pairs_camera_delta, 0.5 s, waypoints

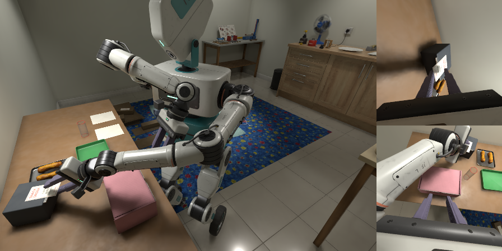R -116 117 681, -44 87 24, -51 -46 73, 45. L -458 211 662, -85 39 35, -52 -64 -57, 33. Base. Camera 622, 1 -85 -53

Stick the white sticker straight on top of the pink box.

R: position x=+0 y=+0 z=+0 | L: position x=+0 y=+0 z=+0 grip=-33 | base forward=+0 left=+0 turn_left=+0.0
